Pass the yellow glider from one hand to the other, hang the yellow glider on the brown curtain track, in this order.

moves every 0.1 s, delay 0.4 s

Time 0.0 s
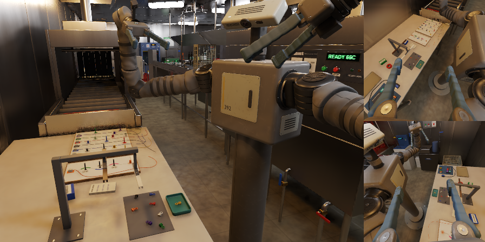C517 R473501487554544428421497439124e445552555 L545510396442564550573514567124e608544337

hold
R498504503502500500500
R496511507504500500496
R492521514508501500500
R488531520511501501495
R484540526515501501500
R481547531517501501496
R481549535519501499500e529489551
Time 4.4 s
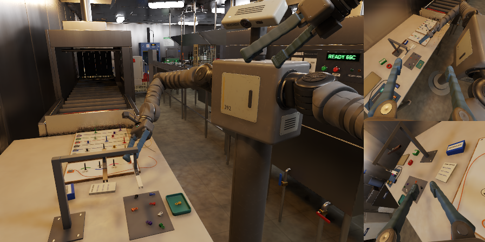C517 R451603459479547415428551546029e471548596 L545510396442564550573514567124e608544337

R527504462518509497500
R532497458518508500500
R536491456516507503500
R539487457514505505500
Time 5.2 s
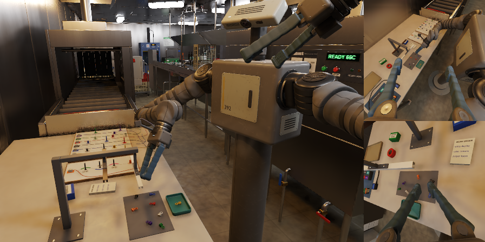C517 R469609433466577447448532579019e454584543 L545510396442564550573514566124e608544337

R549504479505505516500e510404394
R542513489503508517500e529400398
R528518500501510518500
R512518508499510517500
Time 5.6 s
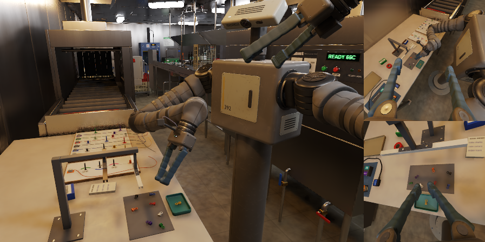C517 R485604419455578457449517584019e454580504 L545510396442564550573514566124e608544337

R500517513497510515500
R494515514497509513500
R493513513497508511500
R494511510498506509500
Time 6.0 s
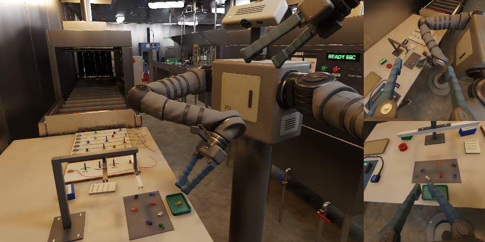C517 R499609415434566464455503589019e463547467 L545510396442564550573514566124e608544337

R496508507498505507500
R497505505499503504500
R499502503500502502500
hold
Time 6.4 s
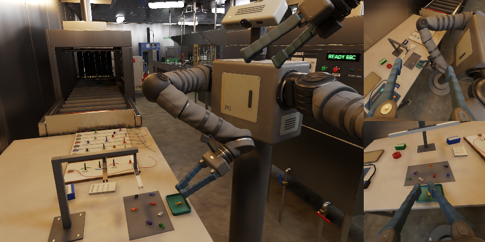C517 R497614420419551469464501593019e482533450 L545510396442564550573514566124e608544337

hold
hold
hold
hold
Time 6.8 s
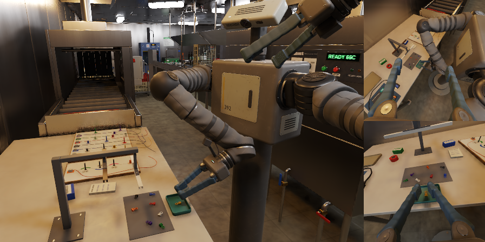C517 R496616422417547471467500594019e486532447 L545510396442564550573514567124e608544337

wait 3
R499506500500500500497
R498512500500501500496e499513500
R498517500500502500500e499518500
R499517500e500518500
R500515500e500515500
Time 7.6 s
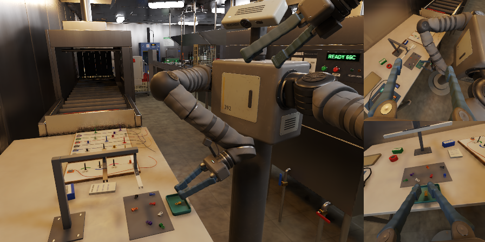C517 R496616422417547471467500595019e486533447 L545510396442564550573514567124e608544337

R500511500e500511501
R500507500e499507501
Re499503501
hold
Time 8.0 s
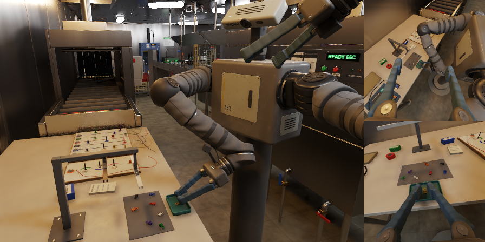C517 R496622422416547473469500595015e486539447 L545510396442564550573514567124e608544337

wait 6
R500500500
R500499500
R500498501
hold
R500500501
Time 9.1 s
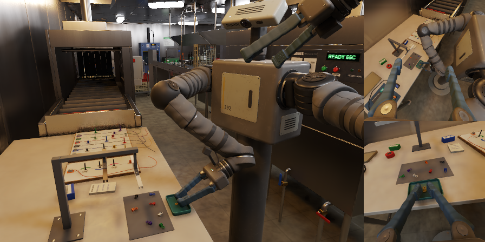C517 R496623422416547473469500595015e486540447 L545510396442564550573514567124e608544337

R500502500
R500503500
hold
R500502500
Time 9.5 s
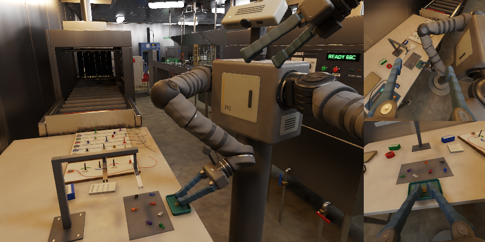C517 R496623422416547473469500595015e486539447 L545510396442564550573514567124e608544337

hold
hold
hold
R500502500
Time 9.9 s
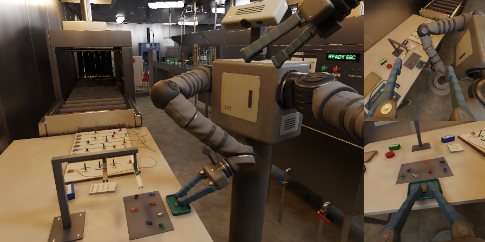C517 R496623422416547473469500595015e486540447 L545510396442564550573514567124e608544337

hold
hold
hold
R500502500500500500493
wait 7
R500496500 L496502499499500501496
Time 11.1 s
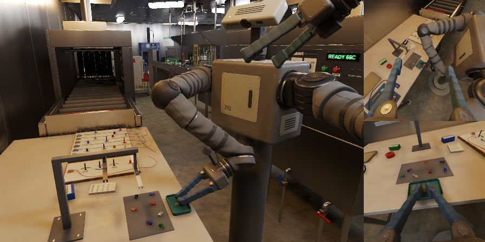C517 R496623422416547473469500595009e487539447 L545510396442564550573514567124e608544337

R499489500500500499500 L491503499498501502489
R497482497498500497500e487487507 L484506499497502504500
R495478495495501493500e476488515 L479508498497502505477
R492476491492501489500e462494525 L473510497496502506500
R489474488489501487500 L469512497495503507487
R486472486486501486500e456494537 L465514497494503508500
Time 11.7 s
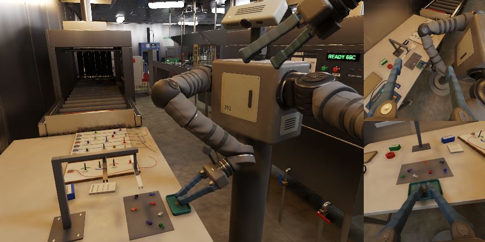C517 R496622422416547473469500595009e486538447 L544511396441564550573516566124e608544337

R485470485485501486500e459492538 L463515497493503509487
R486468485484502486500 L462516496493503510500
R488467486484502485500 L461516496493503510487
R490467486484502485500 L461516496493503510500
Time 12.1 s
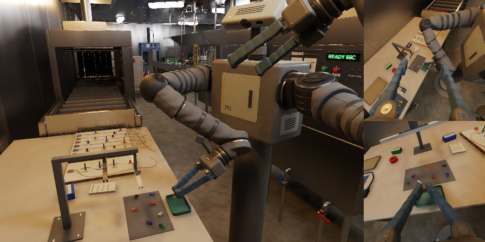C517 R493613419422554469471511595009e474535455 L535514395438562549574524563088e604548337

R491467485485501486500 L461516497493503510486
R492467484485501486500 L461516497493503510500e484519505
R494466484485501485500 L461517497493503510487
R495466484485500485500e482513534 L461517497492503511500
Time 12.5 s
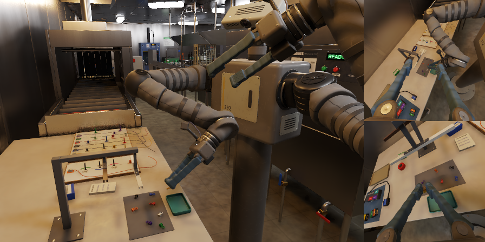C517 R489602414432562460478534591009e460533469 L521520393434558547573538557062e600553337

R494465484484500485500 L461517497492503511486
R492465485484500485500 L462517497493503511500
R490464486484500485500 L462517498493502510496
R489464489484500485500 L462518498493502510500
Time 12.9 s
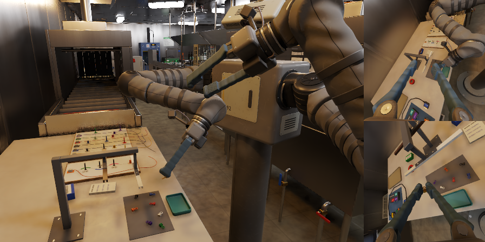C517 R486590408443565450488554583009e451535482 L507526392429554545570551550035e594559339

R486464491484500485500 L462517499492502511500
R483466494484500486500 L462518499493502511500e485522511
R480468496485500486500 L462517498493502511500e485523512
R478469498484500486500 L463518499493502510500e485522513
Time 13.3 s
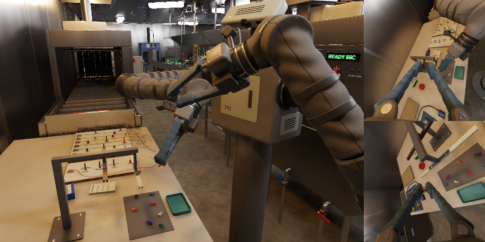C517 R483577403456564438500570572009e446539494 L493532391424548543564564541018e590566341

R476471500484500485500 L464517499493501510500
R475473503484500485500 L467516503494501509500
R473475504485500485500 L470514504495500507500
R473478505486500486500 L474512507
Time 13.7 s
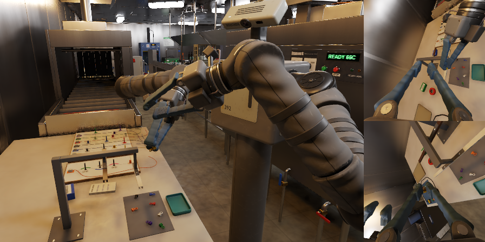C517 R478565400467559426515581557009e442543506 L479538391419542542556576533018e584573345

R475480506487500488500 L477510508
R478482507488500490500 L482508508
R481484507490500492500 L485506507500500500500
R485488505492501494500 L489504505
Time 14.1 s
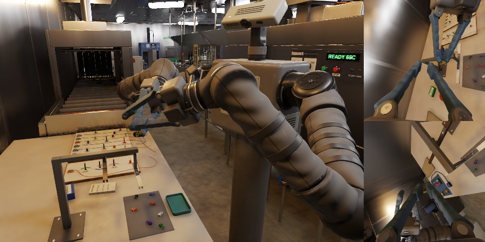C517 R469554400477549416531585542009e440548521 L467544391416536540548584525018e579579349

R490492503494501496500 L492503504
R495496502 L496502503
R498498501
hold
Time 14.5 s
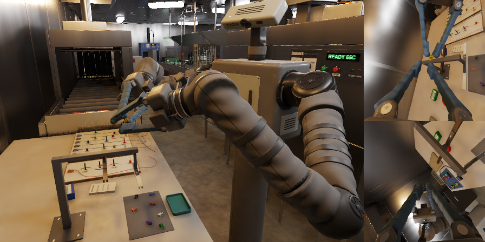C517 R460548403483539410543585529009e441553533 L459547394415535540547585525018e574581352

hold
hold
hold
hold
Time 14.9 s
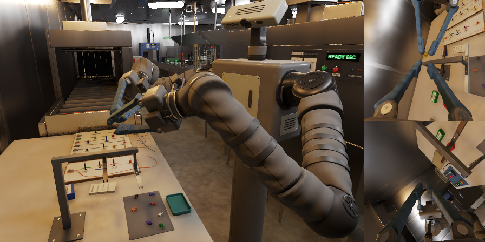C517 R457546404484535408547585524009e441554536 L457548395415536540547585525018e572581352

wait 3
L498498505499501501497
L496496510497501502500
L497495513497501503500
L499495512
L500497508
hold
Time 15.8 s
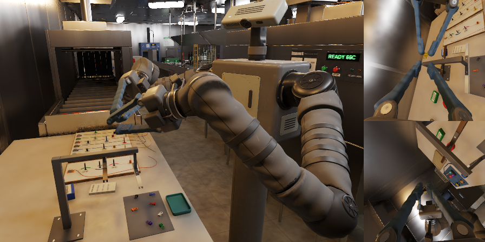C517 R457545403484535408547585524009e441554536 L457548396415535540547585524018e572581352

hold
hold
hold
hold
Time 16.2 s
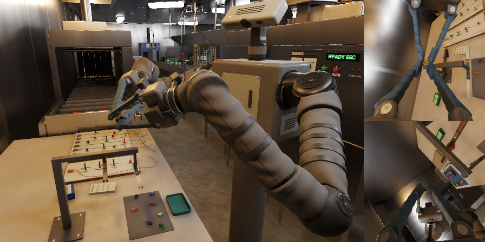C517 R457545404483535408547585524009e441554536 L456546400415534539545587522015e570581353

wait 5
L500500500499500500494
hold
hold
R499500500500500500497
hold
hold
hold
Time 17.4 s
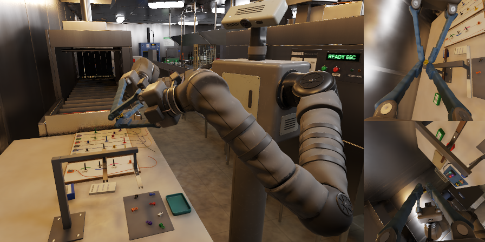C517 R458545404484535408547585524009e441554536 L456546399415535539545587521009e570580353

hold
hold
L500500500501500499500
L501501500502500499500
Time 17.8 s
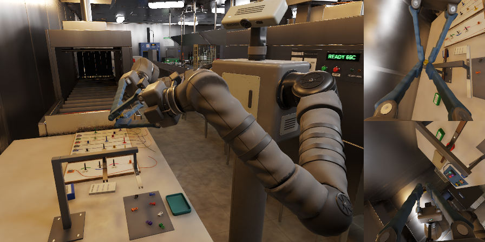C517 R458546404484535408547585524009e441554536 L456546400415535539545587521009e570580353

L501501500503500498500
hold
L500501500
hold
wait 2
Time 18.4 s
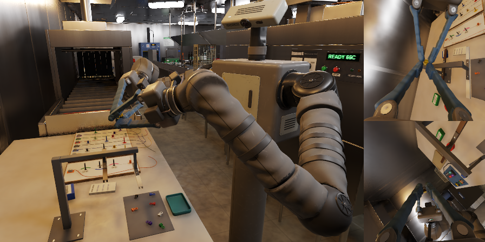C517 R457546404484535408547585524009e441554536 L456547400415535540546586523009e569580353

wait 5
L500501499
hold
hold
L500501500
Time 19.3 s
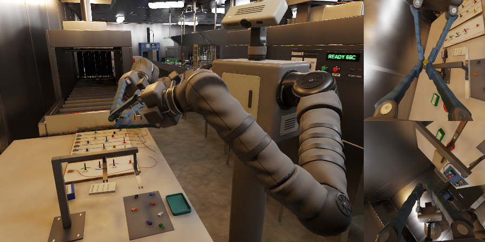C517 R457546404484535408547585524009e441554536 L456547400415535540547585524009e569580353

hold
L500501500
hold
hold
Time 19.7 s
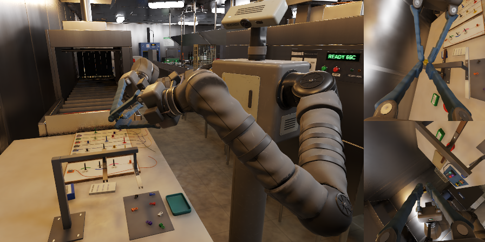C517 R457546403484535408547585524009e441554536 L456547399415535540547585524009e569581353

L500501500
Le498503502
hold
hold
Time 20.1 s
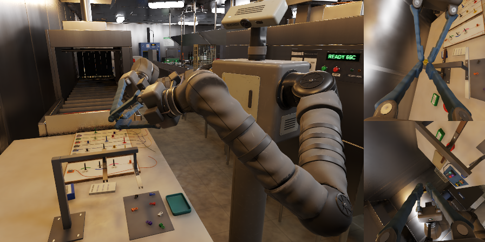C517 R457546404484535408547585524009e441554536 L456547399415535540547585524009e570581353

hold
L500501500500500499504
hold
hold
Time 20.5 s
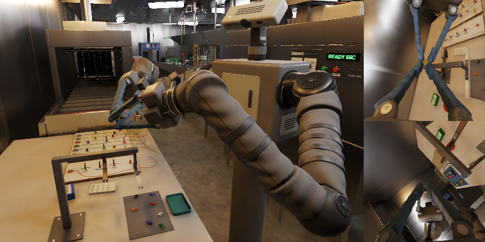C517 R457546404484535408547585524009e441554536 L456547399415535540547585524009e569581354

hold
hold
hold
hold
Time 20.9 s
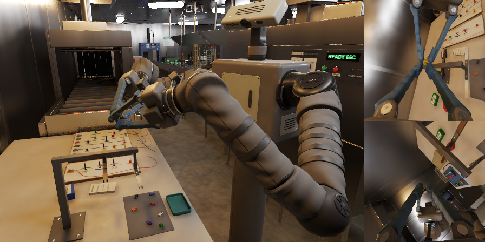C517 R457546404484535408547585524009e441554536 L456547399416536540547585524009e569581354

L501499500
L501499501
hold
hold
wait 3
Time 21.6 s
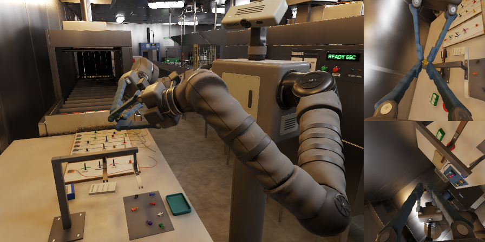C517 R457545404484535408547585524009e441554536 L456547400416536540547585524013e569581353

hold
hold
hold
L500500500500500500495
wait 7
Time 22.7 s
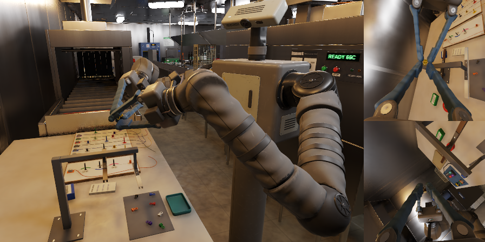C517 R457546404484535408547585524009e441554536 L456547400416536540547585524009e569581353

R500500500500500500511
hold
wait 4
R501499502500500500504
R502497508
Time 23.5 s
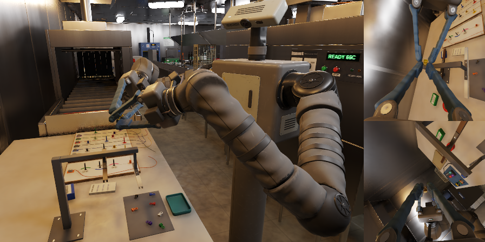C517 R457545404484535408547585524020e441554536 L456547400416536540547585524009e569581353

R502493517500500500507
R501491527
R498490535500500500504 L500501500501499501500
R491492540 L499503499502498504500
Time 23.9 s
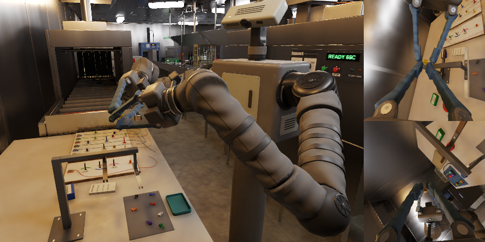C517 R458545404484535408547585524024e441554536 L456547400416536540547585524009e569581353

R485494541500500499504 L498506499503497507500
R483497537 L496509499504497510500
R484498531 L497511499506496513500
R488498525 L498513497507494516500
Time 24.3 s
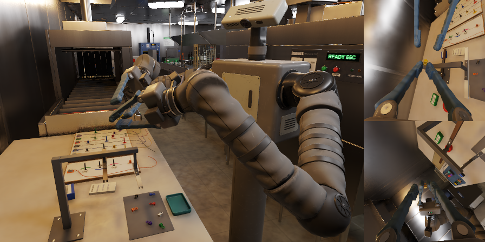C517 R458542414484535408547585524035e442551545 L456547400415535540546585525009e569581354

R491498518 L500514496508493518500
R495499510 L502513495509493518500
L503513494509493518500
L505512494510492518500
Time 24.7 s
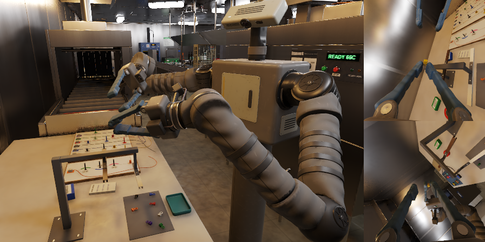C517 R452541427484535408547585524039e447548562 L455551399410521538534589531009e573591359

L507512494510492518500
L509512493511492518500e525530546
L510512491512493517500e525523538
L511512491513493516500e525516530
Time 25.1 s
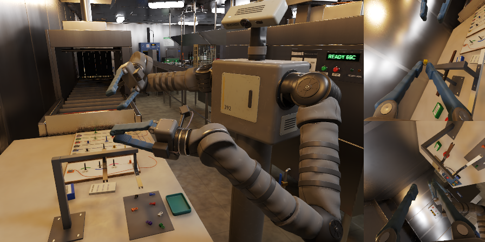C517 R450541431484535408547585524039e449547568 L456555397405497531511590543009e582608373

L512511490514493515500e521514529
L512510489515494514500e511517545
L512508487517495512500e501519562
L512505485518496510500e494516564
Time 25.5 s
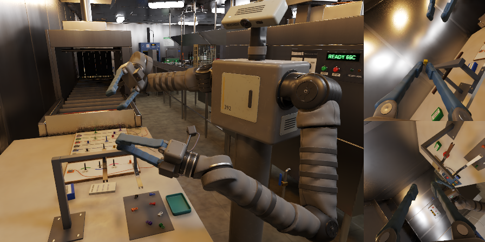C517 R450541431484535408547585524039e449547568 L459559395406472520487583555009e592619388

L510504483519497507500
L507504480520498502500
L503506480520499497500e514496479
L500505480519499494500e526483431
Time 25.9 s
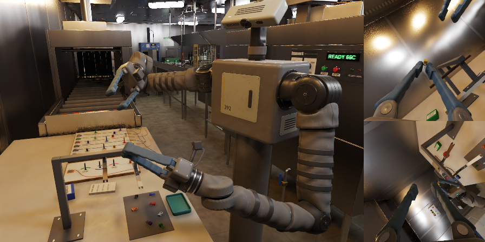C517 R450541431484535408547585524039e449547568 L464563391411455507471567568009e596624403

L499505481518499492500e528467400
L499507481517497490500e522456398
L498511481517496487500e511457419
L496512484516496485500e501464443
